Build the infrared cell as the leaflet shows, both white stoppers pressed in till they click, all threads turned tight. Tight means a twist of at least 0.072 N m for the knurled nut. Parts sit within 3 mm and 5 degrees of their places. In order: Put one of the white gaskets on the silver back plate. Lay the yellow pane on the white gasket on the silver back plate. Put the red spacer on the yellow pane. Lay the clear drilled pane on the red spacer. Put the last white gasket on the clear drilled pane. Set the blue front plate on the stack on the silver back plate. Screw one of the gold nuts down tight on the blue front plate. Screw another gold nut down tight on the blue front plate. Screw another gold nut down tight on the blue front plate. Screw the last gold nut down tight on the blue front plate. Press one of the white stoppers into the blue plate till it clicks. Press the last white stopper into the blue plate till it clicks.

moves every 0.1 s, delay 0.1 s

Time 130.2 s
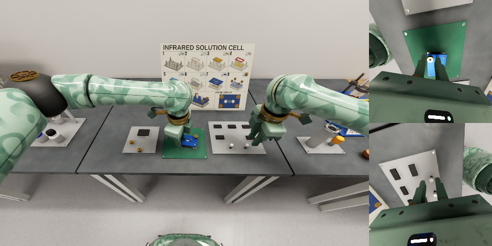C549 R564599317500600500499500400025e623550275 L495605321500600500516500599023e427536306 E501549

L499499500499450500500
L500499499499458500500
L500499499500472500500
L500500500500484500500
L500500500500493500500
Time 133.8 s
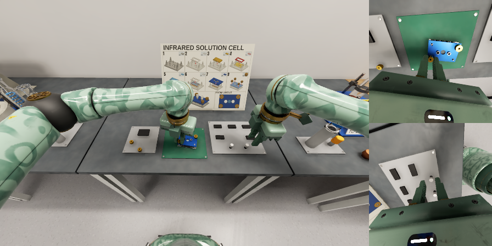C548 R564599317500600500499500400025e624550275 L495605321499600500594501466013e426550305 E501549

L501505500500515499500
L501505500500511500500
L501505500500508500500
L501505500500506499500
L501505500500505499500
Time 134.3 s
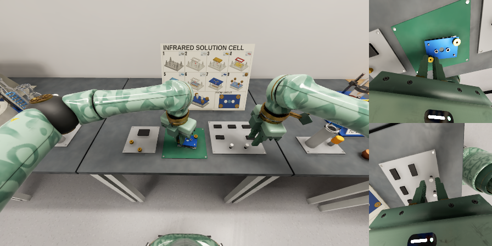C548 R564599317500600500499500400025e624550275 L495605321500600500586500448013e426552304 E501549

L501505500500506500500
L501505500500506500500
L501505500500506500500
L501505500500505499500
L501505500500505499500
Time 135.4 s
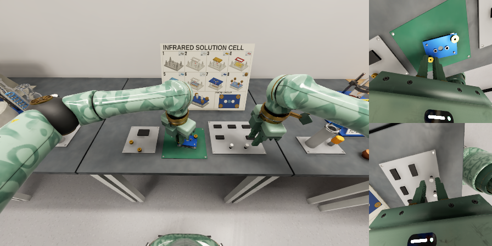C549 R564599317500600500499500400025e623550275 L495605321500600500581500441013e426552304 E501549

L500500500500500500509
hold
hold
L500498499
L500494499
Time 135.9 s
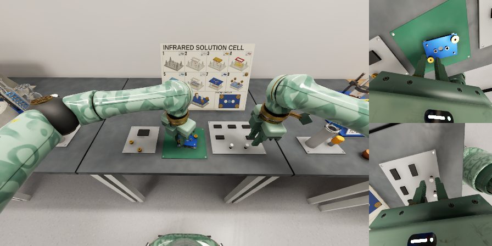C549 R564599317500600500499500400025e623550275 L495605321500600500581500441022e426552304 E501549

L496491499500493500500
L487490498500479500500
L478492496499465500503
L471495494499454500500
L468497494500449501500
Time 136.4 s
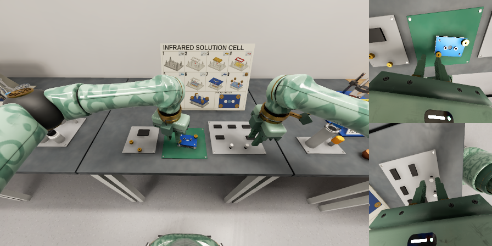C549 R564599317500600500499500400025e623550275 L486601320500600500599500487025e417545303 E501549

L468499494499448501500
L468500494499447500500
L467501494500447500500
L467501494500447500500
L467502494499446500500
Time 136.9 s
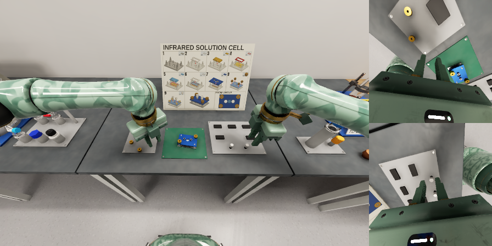C549 R564599317500600500499500400025e624550275 L468601316500600501563499577025e400537295 E501549

L470504495499451500500
L476505496499461501500
L483506497499473501500
L490507498500484500500
L495506498500492500500
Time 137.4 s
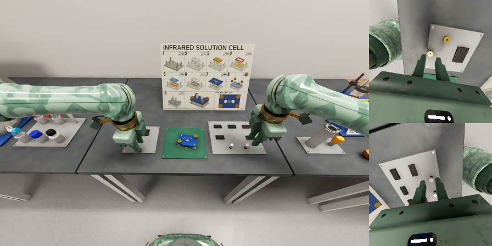C549 R564599317500600500499500400025e623550275 L457604314500600500503500600025e391536289 E501549

L498504499
L500502500500499500500
L500501500
L500500499
hold
hold
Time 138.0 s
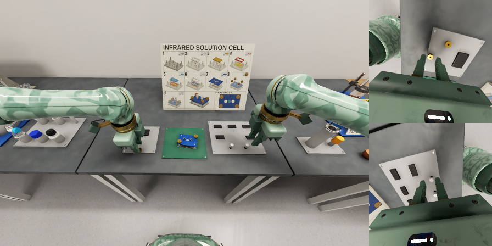C549 R564599317500600500499500400025e623550275 L456606314500600500500500600025e391536289 E501549

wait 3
L500503500
L501507500
L501508500
L500507499
L500505499
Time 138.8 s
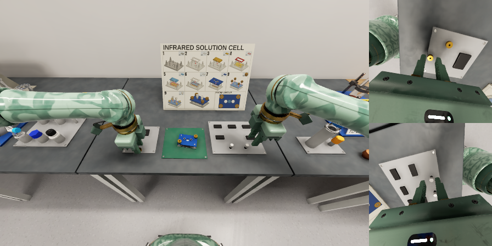C549 R564599317500600500499500400025e623550275 L456608314500600500500500600025e391538289 E501549

hold
L500501500
L500500499500501500484
hold
hold
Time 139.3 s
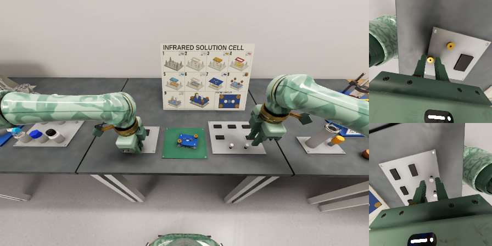C549 R564599317500600500499500400025e623550275 L456610314500600500501500600014e392539289 E501549

hold
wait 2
L500495500
L501490500500498500500
L508483500500489500500
L518479501500477500500
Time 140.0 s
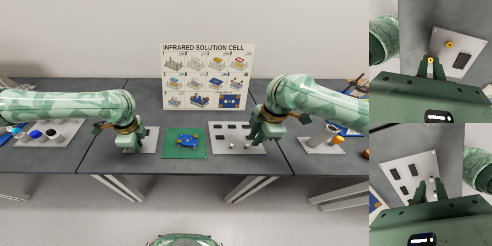C549 R564599317500600500499500400025e624550275 L457607314500600500497500600014e392537289 E501549

L528482502500464500500
L536489503499455500500
L539494503499451500500
L539496502500450499500
L538496502500450499500
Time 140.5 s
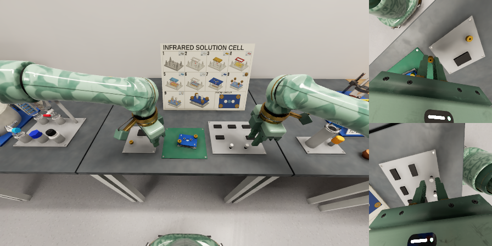C549 R564599317500600500499500400025e623550275 L477600316499600500422500562014e410526300 E501549

L538497503500450499500
L539499503500449500500
L539500503500449500500
L538500503501450499500
L537500503501451499500
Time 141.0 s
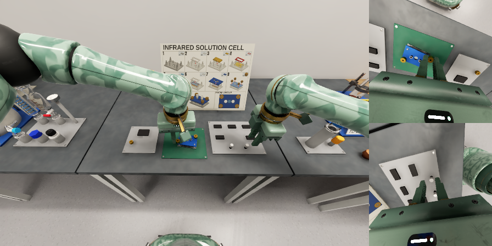C549 R564599317500600500499500400025e623550275 L498599318499600500404499471014e434517304 E501549

L531501502500460499500
L524503501500469499500
L515505500500479499500
L508504500500488500500
L503503500500495500500
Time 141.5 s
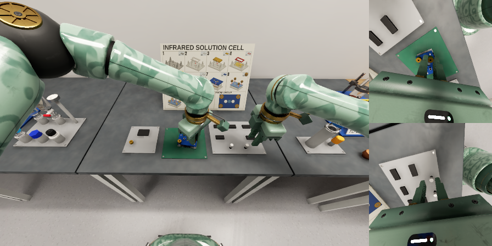C549 R564599317500600500499500400025e623550275 L509601319499600500432499426014e448515304 E501549

L501502500
hold
hold
L499500499
hold
hold
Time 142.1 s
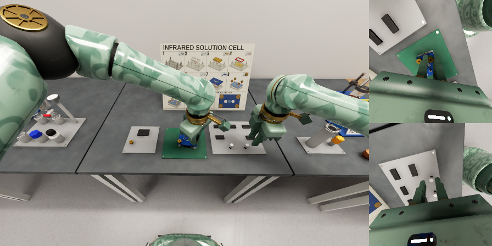C549 R564599317500600500499500400025e623550275 L510602319500600500433499426014e448515304 E501549

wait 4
L500500499
L500502499
L499503498
L499504499
L500504500
L500503500
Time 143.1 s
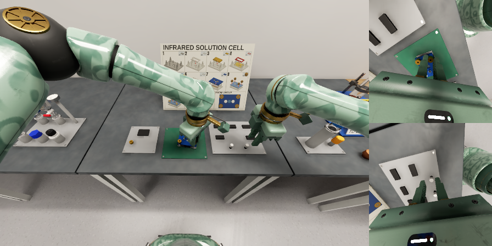C549 R564599317500600500499500400025e623550275 L509604319500600500433499426015e448517304 E501549

L500502499
L500499499
hold
hold
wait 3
L500501499500520500500
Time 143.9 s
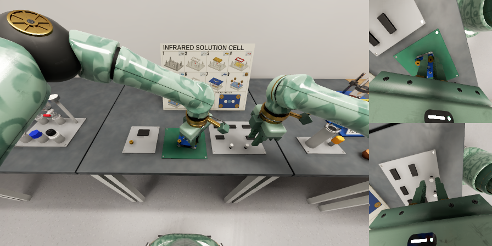C549 R564599317500600500499500400025e623550275 L509604319499600500433499426014e448517304 E501549

L500502499501542500500
L500502499500552500500
L500502499500555500500
L500502499500557500500
L500502499500558500500
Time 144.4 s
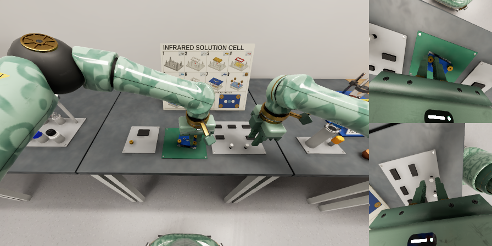C549 R564599317500600500499500400025e623550275 L510605319499600501401499511014e444526306 E501549

L499502499500558500500
L499502499500558500500
L499502499500559500500
L499502499500559500500
L499502499500558501500
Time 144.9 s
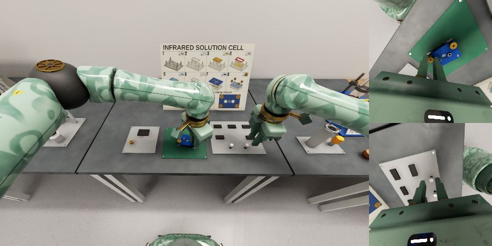C549 R564599317500600500499500400025e623550275 L510605319500600500466500594014e441536307 E501549

L499502500500557500500
L499502500501557500500
L499502500501558500500
L499502500501558500500
L499501501501557500500
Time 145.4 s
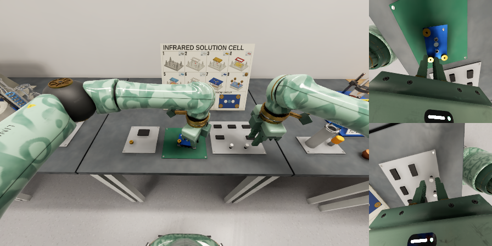C549 R564599317500600500499500400025e623550275 L509605319500600500568500573014e440545307 E501549

L499501501500558500500
L500501500500558500500
L500501500501557500500
L500501500501558499500
L500501500501558499500e501521495
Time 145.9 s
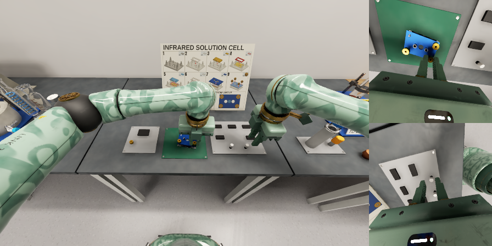C549 R564599317500600500499500400025e623550275 L509605319499600500596501471014e440553305 E501549

L500501500500557499500
L501501500500558499500
L501501500501556499500
L501501499501550499500
L500501499500542500500
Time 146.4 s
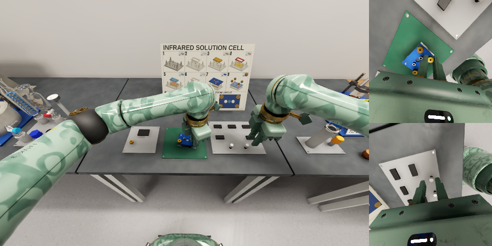C549 R564599317500600500499500400025e623550275 L509605319500600500523500403014e441562303 E501549

L500500499500529500500e504510497
L501498499500516500510
L501498499500507500508
L500499499500502500500
hold
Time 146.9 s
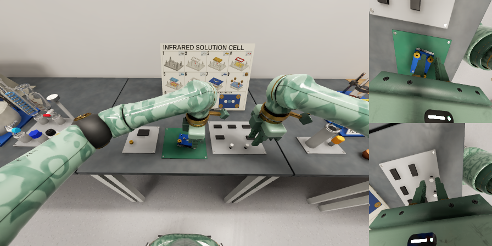C549 R564599317500600500499500400025e623550275 L510605319499600500493500400022e442564302 E501549

hold
hold
L500499500500479500500
L500499500500457500500
L500499499500447500500
L500499499500444500500
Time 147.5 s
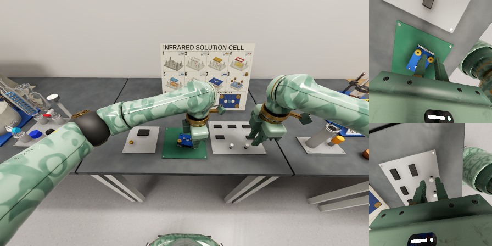C549 R564599317500600500499500400025e623550275 L510605319499600500535500406022e441559304 E501549

L500499499499443500500e497487503
L499500499499442500500
L499500499500442500500
L500499500500442500500
L500499500499442500500
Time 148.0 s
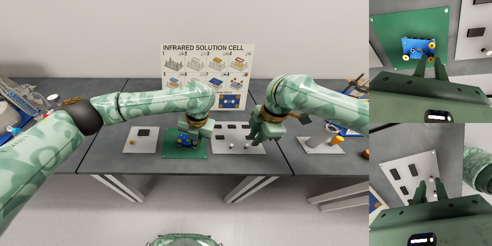C549 R564599317500600500499500400025e623550275 L509605319500600500599500489022e440551306 E501549

L500499500499442500500
L500499499500442500500
L500500499500442501500
L500500499499442500500
L500499500499442500500
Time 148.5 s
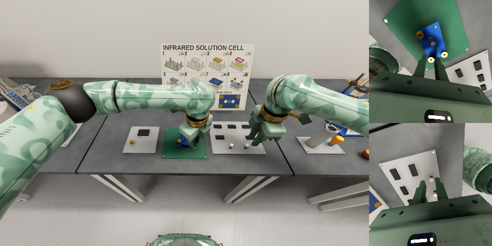C549 R564599317500600500499500400025e623550275 L509605319499600500553500585022e440542307 E501549

L500499500499442500500
L500499499500442500500
L500499499500442500500
L500500499499442500500
L500500500499441500500
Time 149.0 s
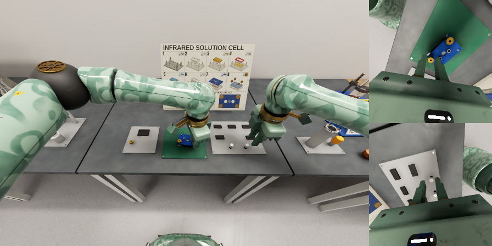C549 R564599317500600500499500400025e623550275 L510605319500600500447500585022e442532307 E501549

L499499500500441500500
L499499500500442500500
L500500499500442500500
L500500499500442500500
L500499500500443499500
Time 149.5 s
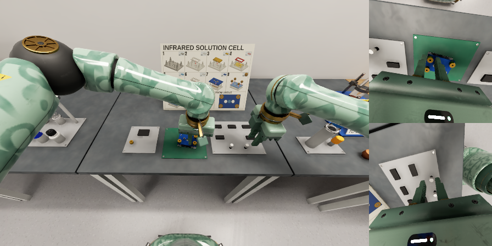C549 R564599317500600500499500400025e623550275 L510605319499600500401499489022e446521305 E501549

L500499499500450499500
L499499499499458500500
L500499500499471500500
L500499500500484500500
L500500499500493500500
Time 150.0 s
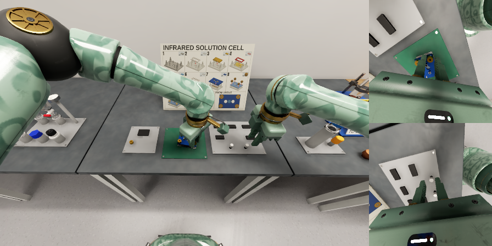C549 R564599317500600500499500400025e623550275 L509605319499600500437499423022e449515304 E501549

hold
hold
L500499500501500500488
hold
hold
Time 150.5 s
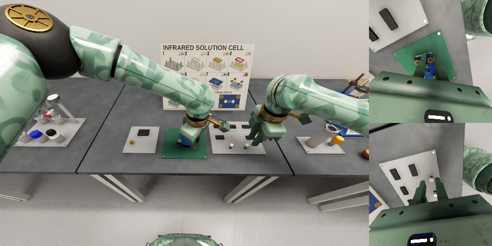C549 R564599317500600500499500400025e623550275 L510605319499600500440500420014e450515304 E501549

hold
L499500499500504500495
L499501499500522500500
L500502499500541500500
L500502500500551500500
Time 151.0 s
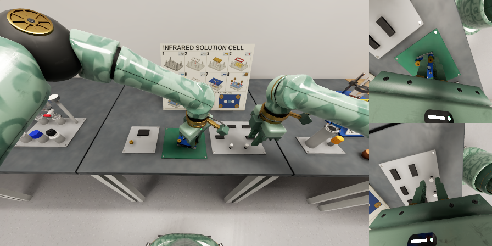C549 R564599317500600500499500400025e623550275 L509605319499600500418500443014e448518305 E501549

L500502499500556500500
L500502499500558500500
L500502499500559500500
L500502499500559500500
L500502499500559500500
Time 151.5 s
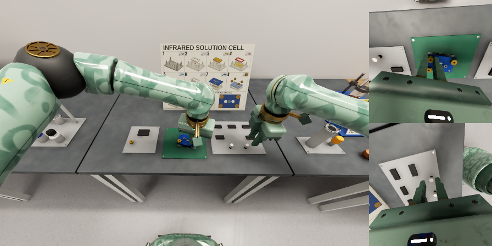C549 R564599317500600500499500400025e623550275 L509605319500600501412499548014e443529307 E501549

L500502499500559500500
L500502499500559500500
L500502500500559500500
L500502500500558500500
L500502500500558500500
